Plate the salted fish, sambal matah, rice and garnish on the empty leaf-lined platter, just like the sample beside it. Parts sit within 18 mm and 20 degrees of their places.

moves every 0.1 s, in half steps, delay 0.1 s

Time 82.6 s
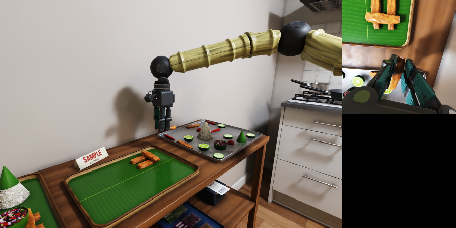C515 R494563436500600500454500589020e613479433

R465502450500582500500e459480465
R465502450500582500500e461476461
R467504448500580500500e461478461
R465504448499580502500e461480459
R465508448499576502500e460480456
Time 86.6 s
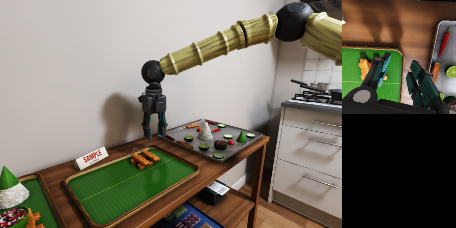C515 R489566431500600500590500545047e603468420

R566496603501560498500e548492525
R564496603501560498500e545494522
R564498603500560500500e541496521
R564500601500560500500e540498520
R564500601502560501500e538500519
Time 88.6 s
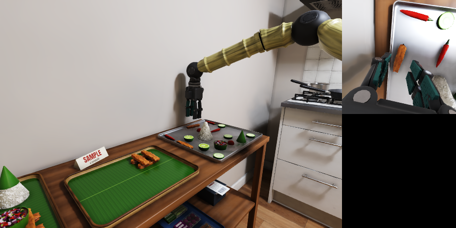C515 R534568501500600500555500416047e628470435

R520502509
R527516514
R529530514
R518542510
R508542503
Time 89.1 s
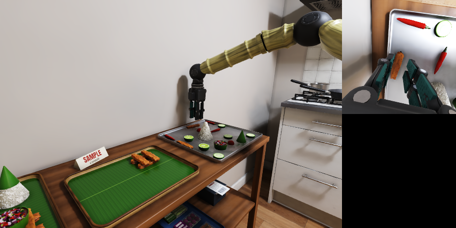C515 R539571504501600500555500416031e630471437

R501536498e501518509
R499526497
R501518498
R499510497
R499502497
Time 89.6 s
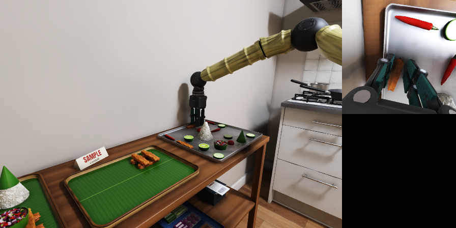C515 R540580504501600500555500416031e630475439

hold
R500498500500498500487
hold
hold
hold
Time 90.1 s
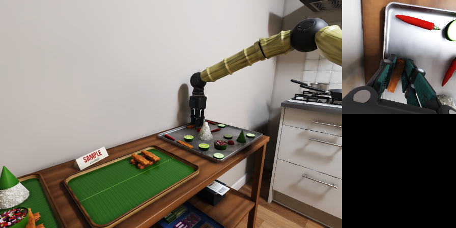C515 R540581504501600500556500417021e630475439

R501498498
R501490498
R501480498
R499466497
R499456497
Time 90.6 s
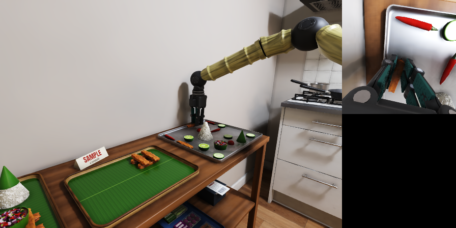C515 R540578504501600500556500417020e630474438

R501460498
R501470498
hold
R498496499
hold
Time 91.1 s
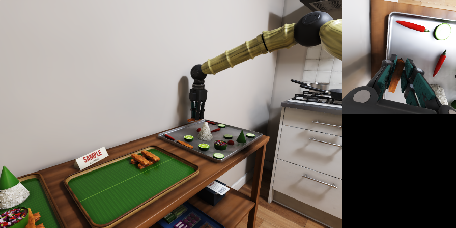C515 R540571504501600500556500417020e631470437

hold
R501498498
hold
R501498498
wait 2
R496484492502494501500
R491470482502486501500e511488498
R478462459500472500500
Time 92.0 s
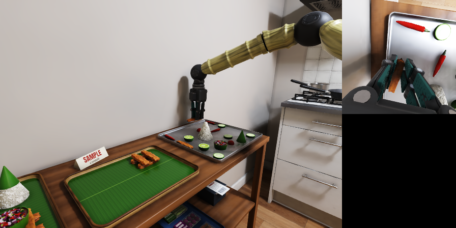C515 R540570504501600500557500418020e631470436

R466464439500460500500
R458470426500444500500
R457478422500430500500e500488494
R458484420498424499500e499496497
R457490422498420499500e494500498
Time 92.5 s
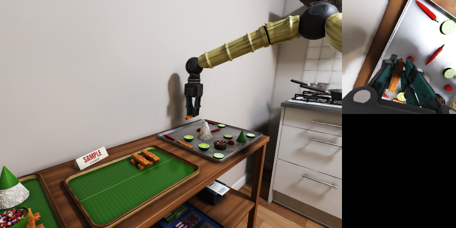C515 R531562488500600501586500450020e632465434

R454492420500418500500e491502497
R454492418500418500500e488504498
R456494419500418500500e484506499
R456496421498418499500e482508498
R456498419498418499500e478510497
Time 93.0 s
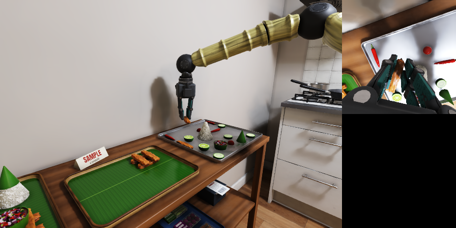C515 R519560467500600501597500523020e629465433

R456498419500418500500e474508495
R456498419500418500500e472510495
R456500421500420500500e468512495
R456502421500420500500e466516494
R456502421500418500500e465514492
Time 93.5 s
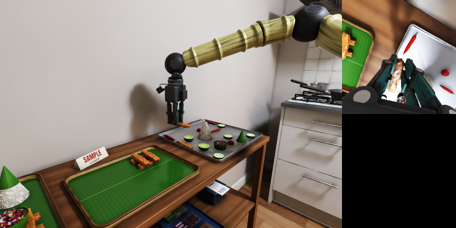C515 R507559445500600501555499584020e622467431

R456504419500418500500e461516491
R454502418500418500500e459518490
R456506421498418499500e457520489
R456506421498420499500e456520487
R457510422500428500500e453518482
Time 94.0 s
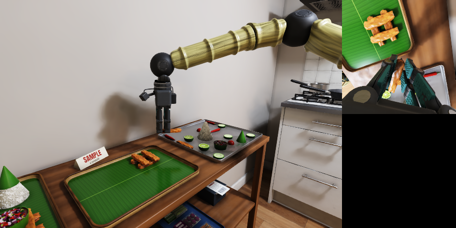C515 R495560424500600500481500598020e611472428

R456512421500438500500e452518479
R457516424500452500500e451518477
R458522426500464500500e452516475
R467530438500480500500e455516476
R473534450500492500500e464516481
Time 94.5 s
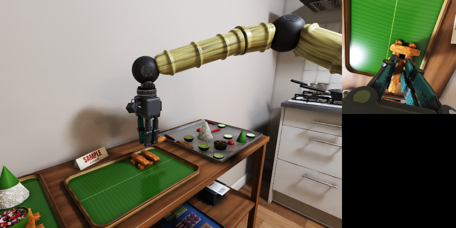C515 R483565404501600500434500575020e598476422

R485538471
R493538489499500502500
R499528497
R502518501
hold
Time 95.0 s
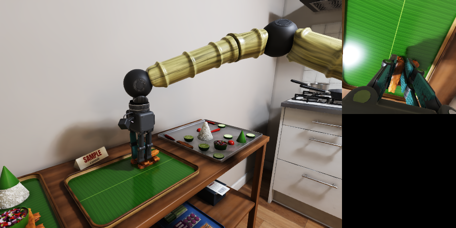C515 R479574397500600500431500573020e592480420

hold
hold
hold
R499500497500500500513
hold
R500500500
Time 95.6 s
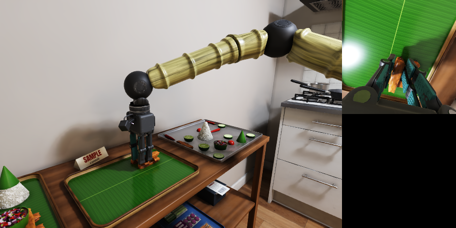C515 R479575397500600500431500573033e592480420

hold
R500498500
R501484498
R503468503
R521454524
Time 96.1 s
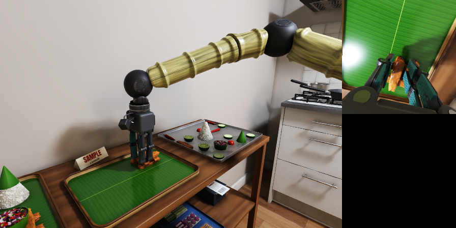C515 R479573397500600500431500573033e592480420

R542450551500500500534e553482531
R560458576e571488546
R570474592e580492549
R575488596e582498550
R575494594e581504547
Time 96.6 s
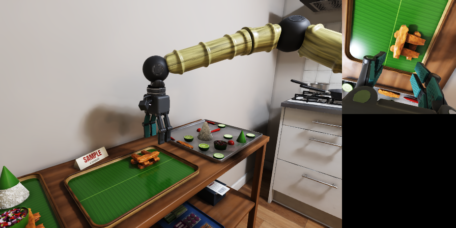C515 R495563417499600500431499573067e612476431

R575498596e580508545
R575500596e577512541
R573504595e576514537
R572508591e571516533
R562514579e560518527
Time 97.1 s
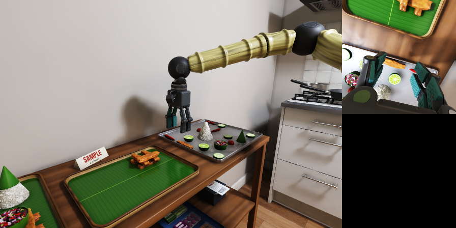C515 R513563440499600500431500573067e629478440

R548518563e545518522
R530522540
R515520518
R505512504
R500502500
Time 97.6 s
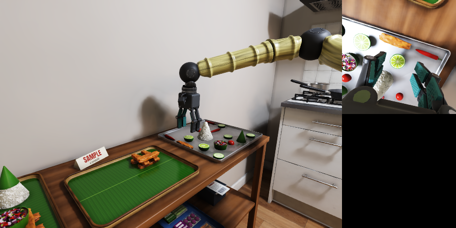C515 R523568452500600500431500573067e640482445

hold
hold
R503508497500500500490
R505520498
R504534499
R503540499
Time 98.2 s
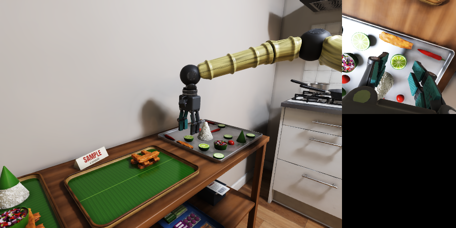C515 R523571452500600500431500573057e640483446

R501536498
R501528498e494516504
R498518499e497512503
R500512500e499506502
Re497502501
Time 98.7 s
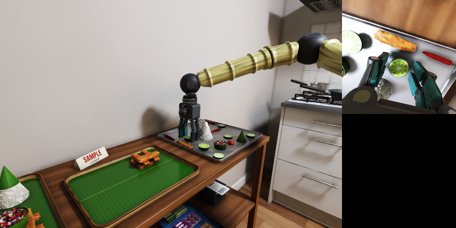C515 R523580453500600500431500573057e639486447

hold
hold
R500498500500500500481
hold
R499498497
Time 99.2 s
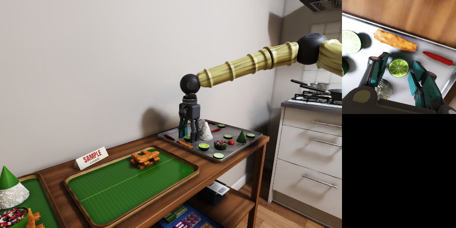C515 R524580453500600500431500573049e639486447

R499500497
hold
R500492500
R501482498
R501466498
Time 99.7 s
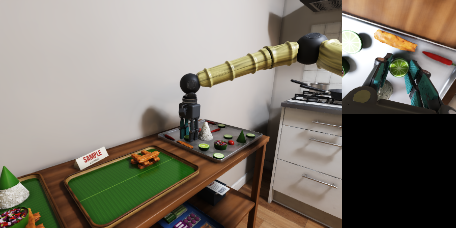C515 R523579453500600500431500573040e639486447

R501456498
R499458497
R501470498e503494499
R500486500
hold
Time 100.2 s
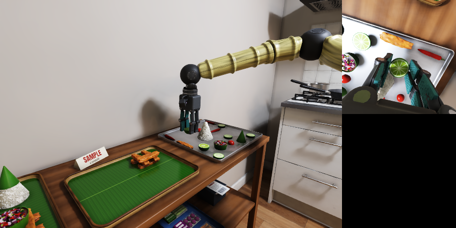C515 R524570452500600500431500573040e641483446

hold
hold
R494490487
R486482474
R467478448
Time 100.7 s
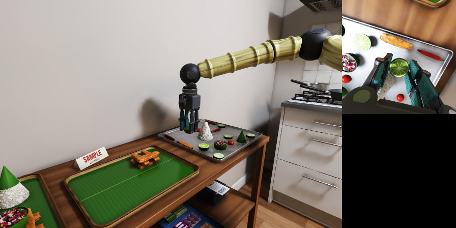C515 R523569451500600500431500573040e640482445

R450480423e451482477
R438484404e436484471
R436490399e429482467
R434494397e426482464
R434496397e425486461
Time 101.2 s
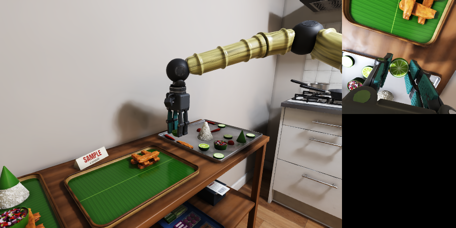C515 R508565429500600500431500573040e627477439

R434498397e424488457
R434500397e423492454
R433502394500498500500e422496452
R434506397e421498447
R434508399e424502446
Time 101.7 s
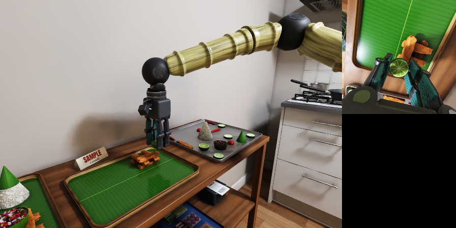C515 R490565401501600500431500572040e606474427

R437512402e426506445
R442518412e433510449
R449524421e440514454
R460532437e451518464
R471538456e462520474
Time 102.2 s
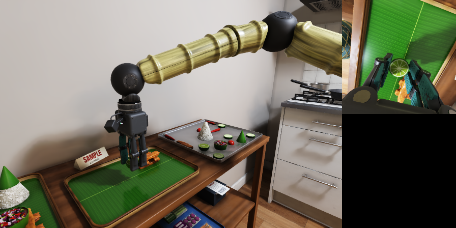C515 R475570377501600500431500572040e586476412

R485540476e477520488
R494540492
R498528499
R500516500
R501506498
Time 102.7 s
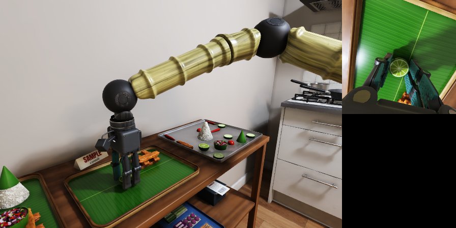C515 R472579373500600500431500572040e580481408

R501502498
hold
hold
R500502500500500500513
hold
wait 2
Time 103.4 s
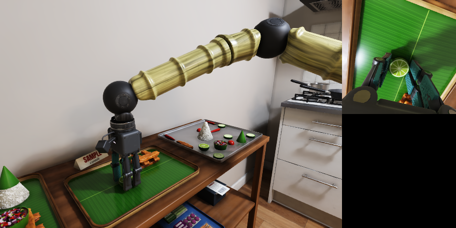C515 R472580373500600500431500572052e579482409

R501490498
R501476498
R509458512500498500500
R524442534500494500500e538476524
R543440559500480500495e558480546
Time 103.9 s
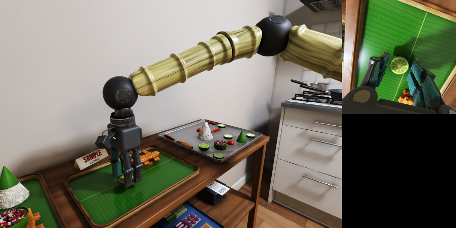C515 R472576373500600500430500572053e581479409

R556456581500464500500e571492563
R565474594501450498500e578502569
R568486598501440498500e579512570
R568492598499434497500e581518566
R568496598501434498500e582522562
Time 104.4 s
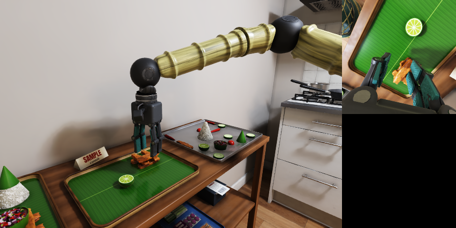C515 R487565395500600500409500542048e600477425

R568500598501434498500e581526560
R568500598501434498500e580528555
R568502598501434498500e580528549
R566504595500434500500e580528545
R561504587500436500500e572528538
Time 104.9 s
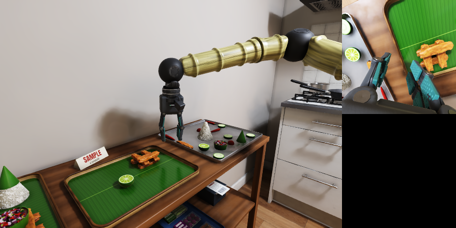C515 R505565421500600500402500482048e622484440

R553508573501438498500e558526529
R539510554501448498500e540522520
R522512533501464498500e523516512
R509508516501480498500
R502504505
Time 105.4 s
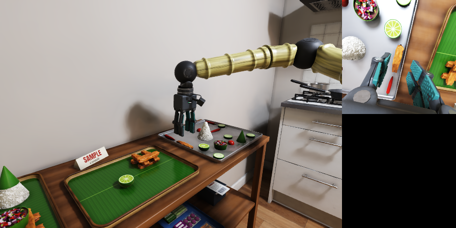C515 R518567439500600500422500437048e637491448

hold
hold
hold
R508506503502502501466
R514514507
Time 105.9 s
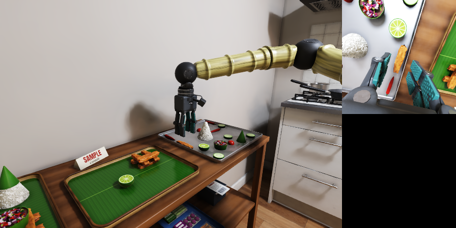C515 R518568440500600500424500434048e637491448

R514526507
R505536504
R500536500
R499528497
R501518498
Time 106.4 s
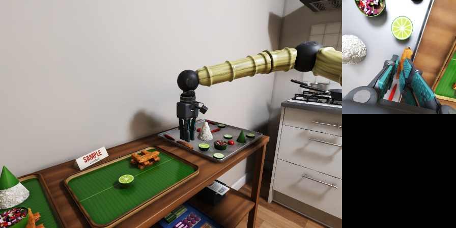C515 R521576441500600501424501435014e639493449

R501510498
hold
hold
hold
R498500499
R498502499
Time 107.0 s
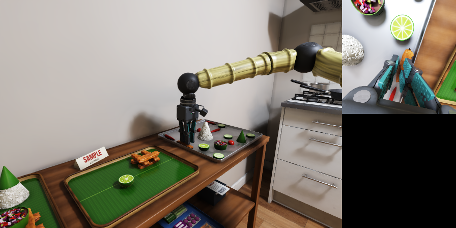C515 R521578441500600501424501435014e638494449

R500504500e501512504
R501504498e501512504
R501506498e499506502
R500500500
R501498498
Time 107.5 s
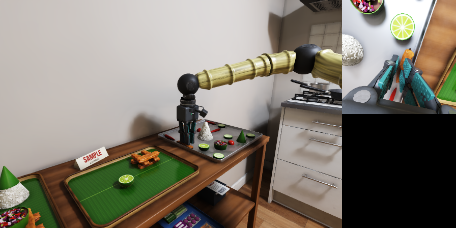C515 R521579441500600501424501435014e638496450

hold
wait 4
R498500499
R498502499
R504502501
R509502505
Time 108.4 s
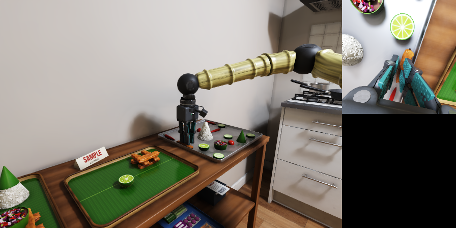C515 R521579441500600501424501435014e638496450

R515502512
R518502515
R516502514
R511502510
R505502504500500500500
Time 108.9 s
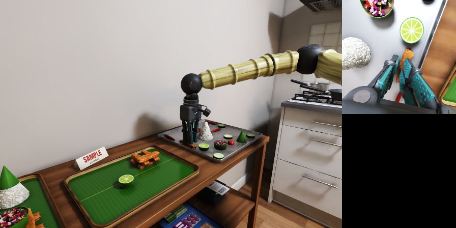C515 R524579444500600500424500435014e642496451

R502500501
R500492500
R500480500500500500534
R495466496
R492460493e495490496
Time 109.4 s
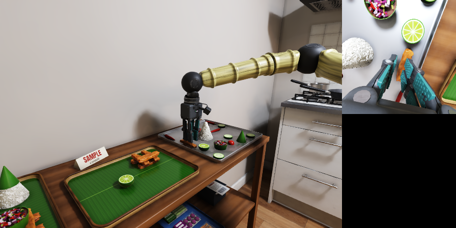C515 R525576445500600500424500435030e643495451

R489472490
R489490490
R492500493
R498500495
hold
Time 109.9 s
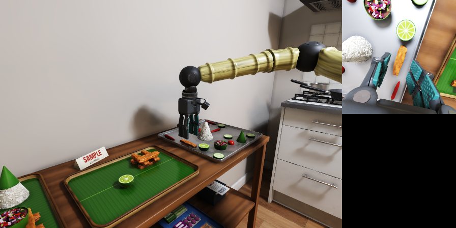C515 R522572443500600500424500435048e641493450

hold
R500514500500502500489
R500528500
R500538500
R500534500
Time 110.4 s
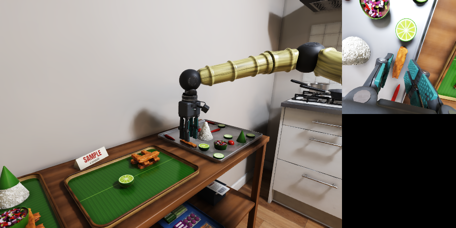C515 R522576443500600500424500436037e641494450

R501526498
R501516498
hold
hold
R500498500500500500481
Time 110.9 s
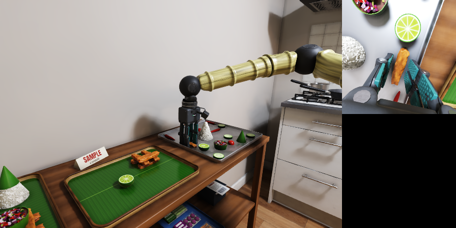C515 R523581443500600500424500436037e640496450

hold
hold
hold
hold
R499492497
R499482497e504500501
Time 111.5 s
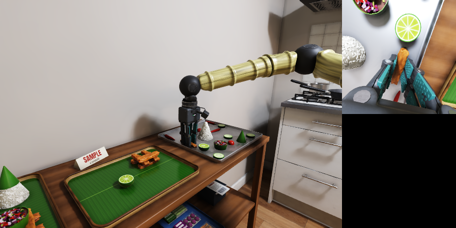C515 R523581443500600500424500435020e640496450

R501466498e506494500
R503456499e505488498
R499458497
R498470499
R500486500
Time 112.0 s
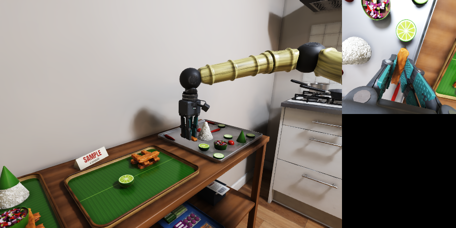C515 R523573443500600500424500436020e641494450

hold
hold
R499500497
hold
hold
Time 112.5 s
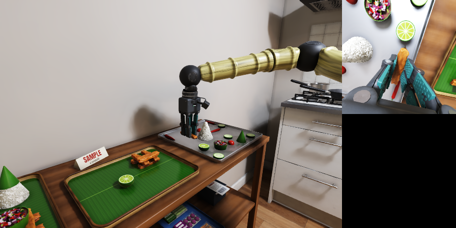C515 R523571443500600500424500435020e641493450

R499486497500512500500
R492470493500528500500
R470456477500550500500
R447452458502568501500e450466474
R425460442502576501500e425466465
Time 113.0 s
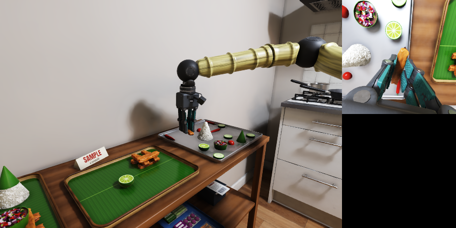C515 R518564440500600500409500458020e639489448

R415474434500578500500e411468456
R407486432500580500500e405472450
R407496432500580500500e404478447
R409504432501578503500e407482444
R414512436501578503500e413488444
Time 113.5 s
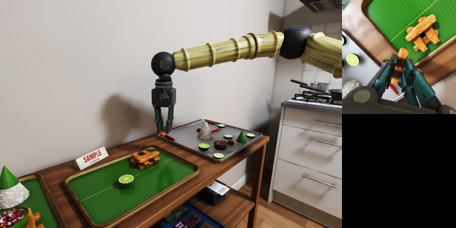C515 R495560423501600500405501530020e615481436

R424520444499570502500e422496450
R436526452499556502500e433502455
R455538465499534502500e449514470
R469544479502514501500e465522484
R484544490
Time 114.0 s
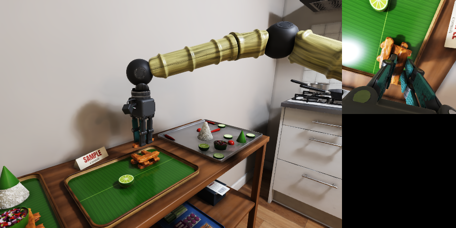C515 R478567410501600500430500572020e595481423

R495536496
R501526498499500502500
R500514500
R502506501
hold
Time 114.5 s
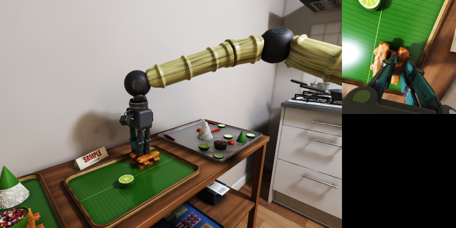C515 R476575409500600500431500572020e592485423

hold
hold
R498500499500500500509
hold
hold
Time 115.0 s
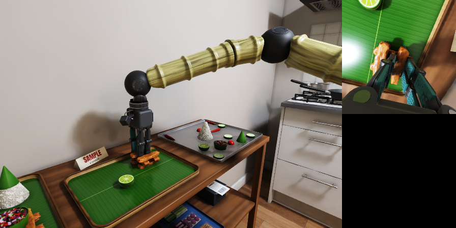C515 R476575409500600500431500572029e592485423

hold
R500496500
R500484500
R506470500
R533456509
R563452520500500500540e563468531
